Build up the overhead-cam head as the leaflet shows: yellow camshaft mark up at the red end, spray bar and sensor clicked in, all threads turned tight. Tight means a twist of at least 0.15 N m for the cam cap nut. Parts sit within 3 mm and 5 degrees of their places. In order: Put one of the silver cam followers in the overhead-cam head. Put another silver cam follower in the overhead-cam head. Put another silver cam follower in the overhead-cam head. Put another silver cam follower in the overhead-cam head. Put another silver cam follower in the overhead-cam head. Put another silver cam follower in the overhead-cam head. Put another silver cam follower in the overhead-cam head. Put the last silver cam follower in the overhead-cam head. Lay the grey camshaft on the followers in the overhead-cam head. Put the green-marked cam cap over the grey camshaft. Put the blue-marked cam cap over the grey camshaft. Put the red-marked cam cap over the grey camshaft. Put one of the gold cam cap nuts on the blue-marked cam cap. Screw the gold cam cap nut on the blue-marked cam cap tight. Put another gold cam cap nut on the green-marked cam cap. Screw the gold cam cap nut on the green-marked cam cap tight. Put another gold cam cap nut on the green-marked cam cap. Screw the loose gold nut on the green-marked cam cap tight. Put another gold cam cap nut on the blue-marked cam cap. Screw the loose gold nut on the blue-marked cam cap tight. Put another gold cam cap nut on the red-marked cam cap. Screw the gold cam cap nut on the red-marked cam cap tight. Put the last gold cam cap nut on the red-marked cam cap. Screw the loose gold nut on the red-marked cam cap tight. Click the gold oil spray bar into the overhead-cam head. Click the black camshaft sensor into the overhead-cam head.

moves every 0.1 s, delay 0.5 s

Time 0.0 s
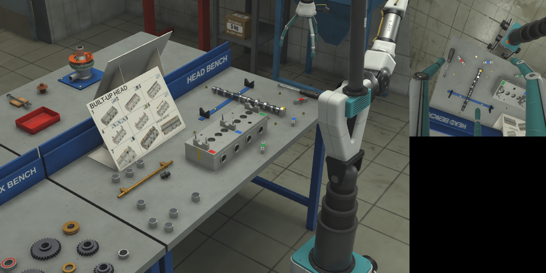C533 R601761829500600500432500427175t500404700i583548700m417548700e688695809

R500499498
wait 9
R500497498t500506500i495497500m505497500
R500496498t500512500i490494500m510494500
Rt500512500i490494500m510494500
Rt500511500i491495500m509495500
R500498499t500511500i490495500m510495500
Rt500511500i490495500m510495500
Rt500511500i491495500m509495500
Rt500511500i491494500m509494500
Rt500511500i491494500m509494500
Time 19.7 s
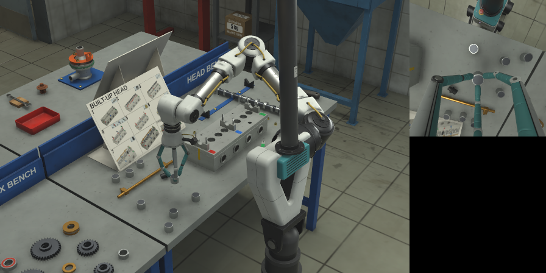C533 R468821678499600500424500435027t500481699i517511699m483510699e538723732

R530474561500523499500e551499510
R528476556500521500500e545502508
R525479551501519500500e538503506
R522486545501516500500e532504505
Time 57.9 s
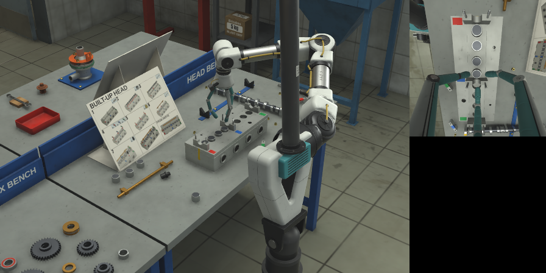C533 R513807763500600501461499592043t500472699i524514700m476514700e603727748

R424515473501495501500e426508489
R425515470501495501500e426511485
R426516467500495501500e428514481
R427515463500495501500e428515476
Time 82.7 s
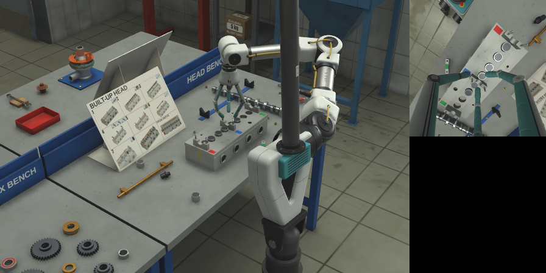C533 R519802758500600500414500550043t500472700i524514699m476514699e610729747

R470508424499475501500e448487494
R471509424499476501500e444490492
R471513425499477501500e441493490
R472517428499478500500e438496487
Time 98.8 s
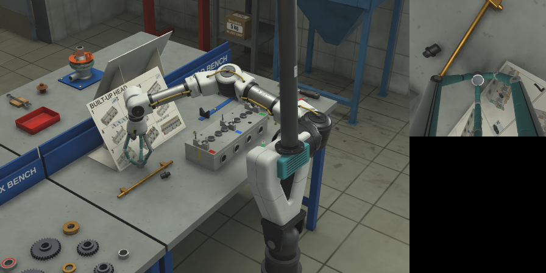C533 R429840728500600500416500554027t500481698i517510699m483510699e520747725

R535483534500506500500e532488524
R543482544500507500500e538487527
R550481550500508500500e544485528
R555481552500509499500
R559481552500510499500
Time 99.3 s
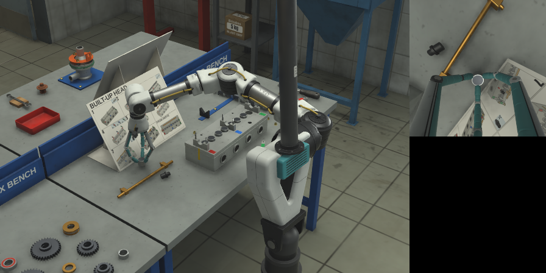C533 R431837730500600500417500555027t500481698i517510699m483510699e522745727

R561480550500511499500
R563480548500511500500e556490522
R565481546500511500500e556491519
R566480544500511500500e558491515
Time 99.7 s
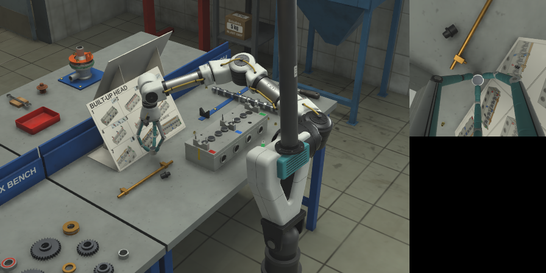C533 R441833741499600500420500560027t500481698i517510699m483510699e535740736

R568481542500512499500e557496513
R569481539500512499500e558497510
R571481536500512499500e558497507
R572480533500511499500e560499504
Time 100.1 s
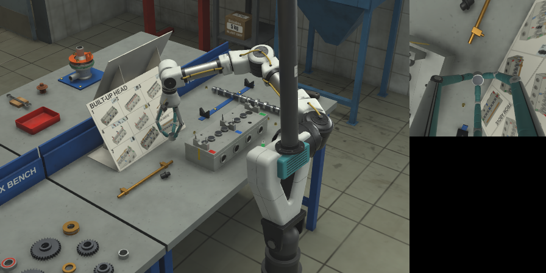C533 R460827759500600500427500569027t500481698i517510699m483510699e553737745

R573480531500511499500e560501501
R574481528500511499500e559503499
R573482526500510499500e558505496
R570484522500509500500e554507495
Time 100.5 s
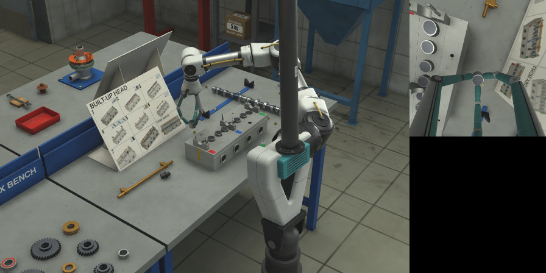C533 R484820776500600500438500578027t500481698i517510699m483510699e572734750

R567487518500508499500e551510493
R560490515500507499500e543510493
R554494512500506499500
R544501510500505499500
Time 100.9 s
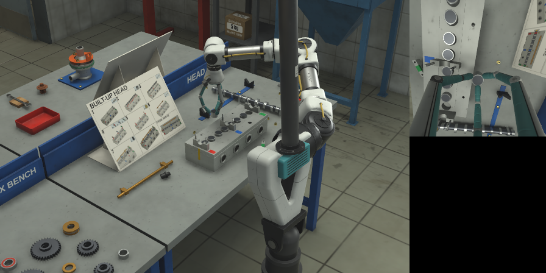C533 R507814787500600500448500586027t500481698i517510699m483510699e593733751

R533507510500504500500
R521513507t500511497
R510515503
R504512500
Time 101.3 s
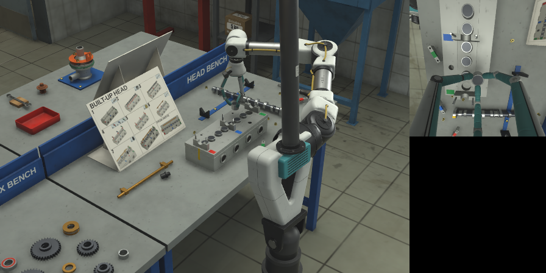C533 R527811794499600500456500590027t500481698i517510699m483510699e610736749

hold
hold
hold
hold
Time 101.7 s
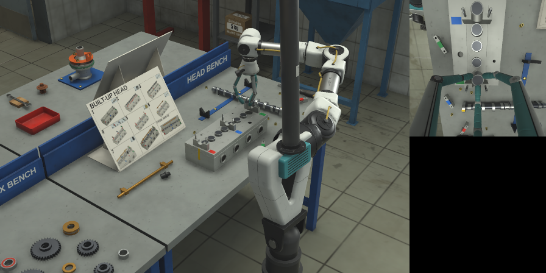C533 R541811798499600500461500592027t500481698i517510699m483510699e619739748

R499503498
R499507498500500499500
R499509498
R499509498
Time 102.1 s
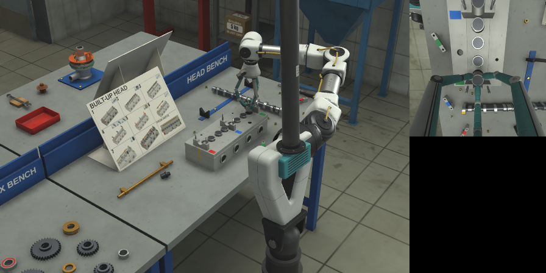C533 R542816799500600500461500592027t500481698i517510699m483510699e620741748

hold
hold
hold
hold
hold
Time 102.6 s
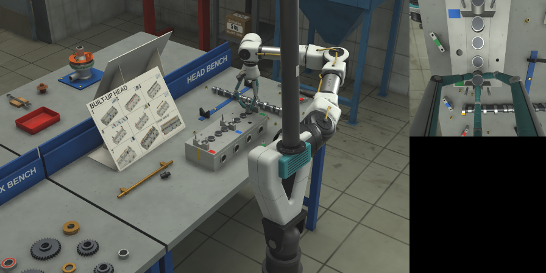C533 R542817799500600500461500592027t500481698i517510699m483510699e619741748

Rt500506499i491495497m509496497
Rt500501500i500500501m500500501
Rt500499500i501501500m499501500
Rt500499500i501501500m498501500
Rt500498500i501501499m498501500
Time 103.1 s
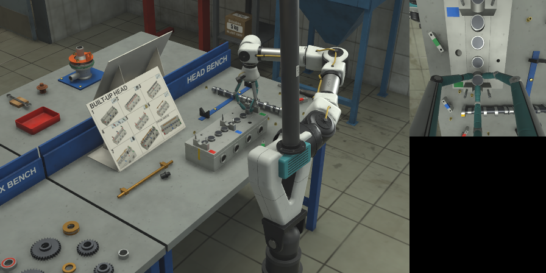C533 R542819799501600500461500592027t500480698i517510699m483510699e619742748

Rt500498499i502501499m497502500
hold
Ri501501500m497502501
R500495498
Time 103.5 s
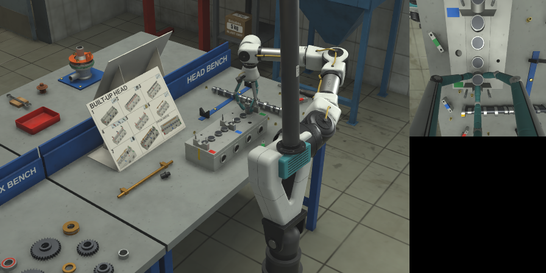C533 R542819799501600500461500592029t500479699i519510700m482510699e619742748

R500489498m497502501
R500486499
R500488499t500499501i502501500m500501500
Rt500498501
hold
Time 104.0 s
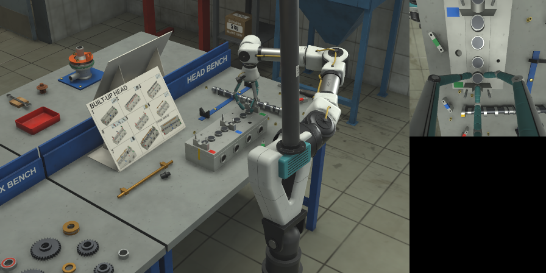C533 R542819799501600500461500592034t500477698i521512699m480511698e619742748

hold
R500491498
R500484498e499495499
R500473498e498489498
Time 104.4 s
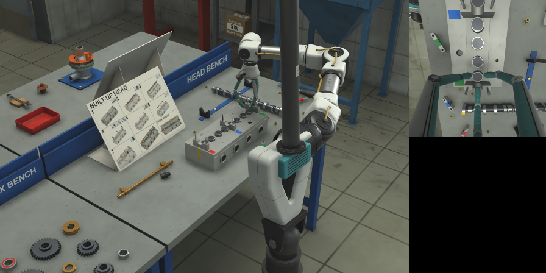C533 R542816799500600500461500592037t500476698i521512699m477513699e619741748

R500467498
R500464498
R500467498
R500476498
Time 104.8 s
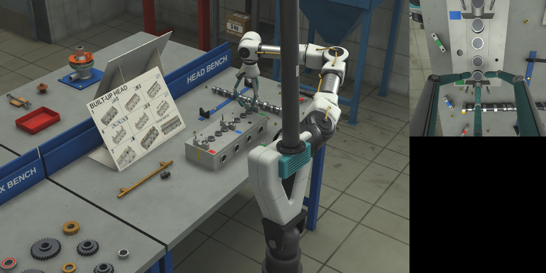C533 R542815799500600500461500592039t500475699i522513699m478513699e619741748

hold
hold
hold
hold
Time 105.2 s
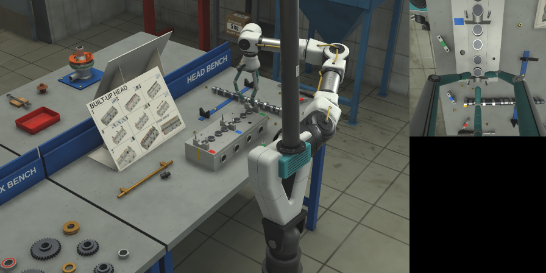C533 R542805799500600500461500592039t500475699i522513699m478513699e619737747

hold
B499495500
B498486500
R502499500 B497475500
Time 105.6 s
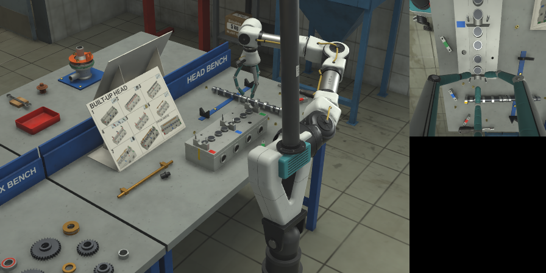C533 R542801799500600500461500592039t500475699i522513699m478513699e618736747

B495464500
B494455500
B493449501
B492445501
B492442500
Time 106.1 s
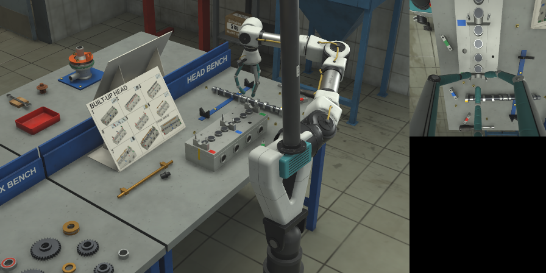C533 R544800800501600500461500592039t500475699i522513699m478513699e620736748

B492440500
B492440500
B492442500
B492446500
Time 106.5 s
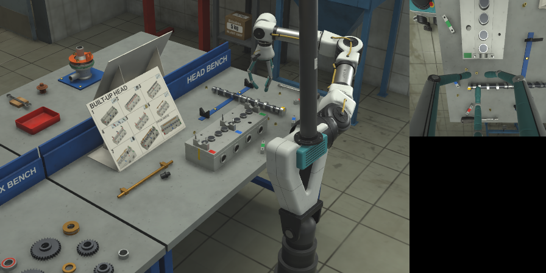C533 R558801812501600500461500592039t500475699i522513699m478513699e634736760

B493451500
B494458500
B496467500
B497477500
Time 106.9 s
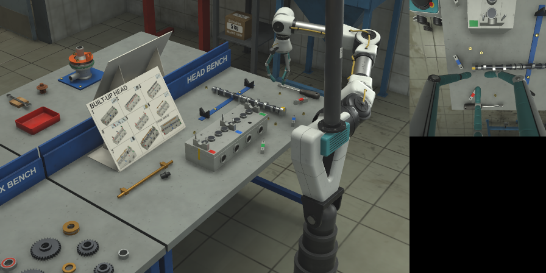C533 R578801829500600500461501592039t500475699i522513699m478513699e654736777

B498487500
hold
hold
hold
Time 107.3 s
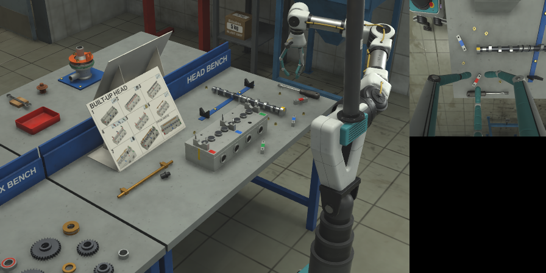C533 R597801844500600500461501592039t500475699i522513699m478513699e671735790

hold
hold
R496500502500502500500t500496500i502501500m497501500 B500500500
R488500502500505500500t500492500i506504500m493503500
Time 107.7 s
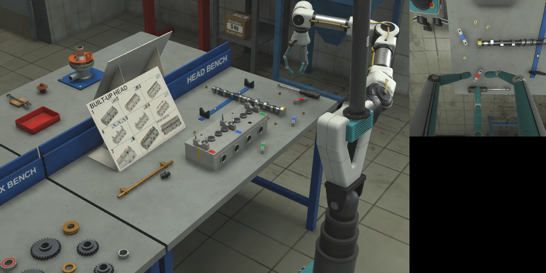C533 R600801847500600500461500592039t500475699i522513699m478513699e675735795

R476505503500510500500
R466511505501516500500
R456520508501523500500m499501500
R448526510501529500500e447498510
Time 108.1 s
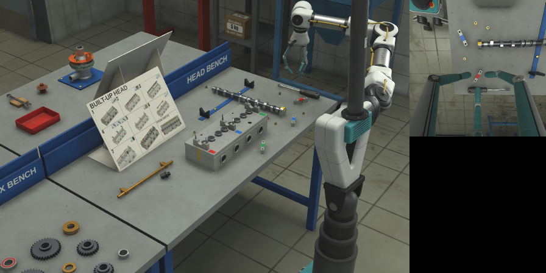C533 R599801846501600500461500592039t500475699i523513699m478513699e676735794

R440531511501535501500e437500510
R437534511501539501500e433503507
R438534511501539501500
R441533510501537501500
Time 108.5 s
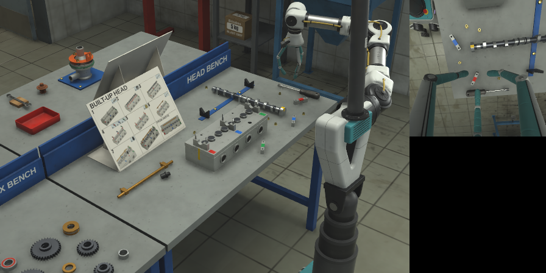C533 R592803848501600500473501596053t500467699i528517699m471516699e670734796

R448530509501532501500
R453527508501528501500
R461523506501522501500
R467521505501518501500
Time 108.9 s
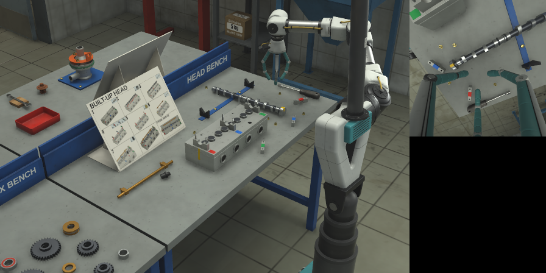C533 R573813852501600499511500599054t500467699i528517699m471517699e651733798

R477518503501512501500
R485516502501508501500
R492510500
R496505499501502500500
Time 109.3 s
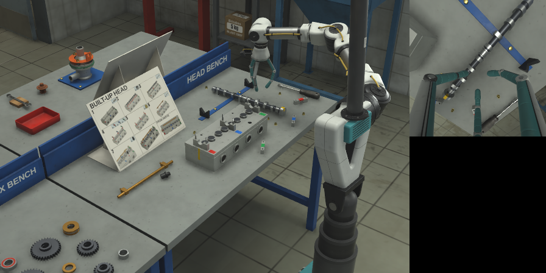C533 R556823855501600499546501589054t500467699i528517699m471517699e630738798

hold
hold
R501498498
hold
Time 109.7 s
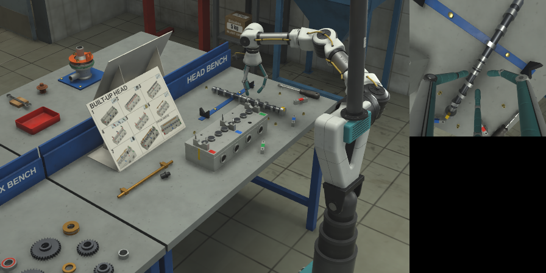C533 R548829856500600499557501582054t500467699i528517699m471517699e619743797

R501501498
R500507498e492505499
R499514498
R499520498
R499523497
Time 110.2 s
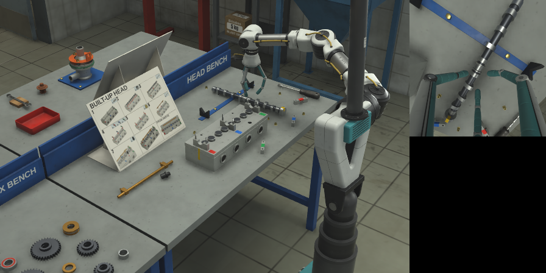C533 R547831857500600500559500581054t500467699i528517699m471517699e617744796

R500523497
R500519497
R500514498
R500509498
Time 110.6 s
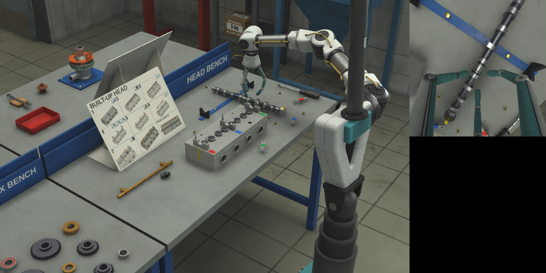C533 R547832857500600500559500581054t500467699i528517699m471517699e617744796

hold
R500501498
hold
Rt500504500i496497500m505497500
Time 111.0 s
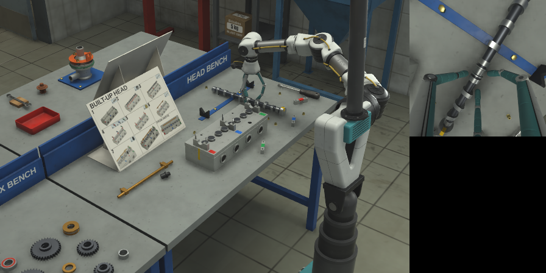C533 R547841856500600500559500581054t500467699i528517699m471517699e616748797

Rt500510500i491494500m510494500
Rt500511500i490494500m510494500
Rt500511500i490494500m510494500
Rt500499500i490494500m509495500
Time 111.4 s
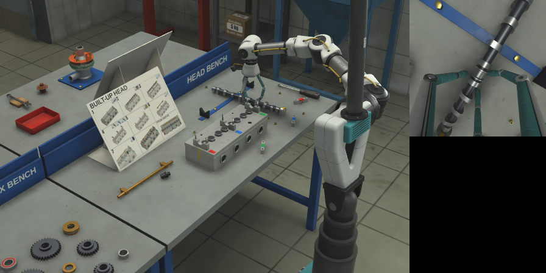C533 R547843856500600500559500581054t500467699i528517699m471517699e616750797

Rt500503499i497498499m504498499
Rt500515494i483490492m517491492
Rt500529489i470483484m530483484
Rt500533487i463479480m536480480
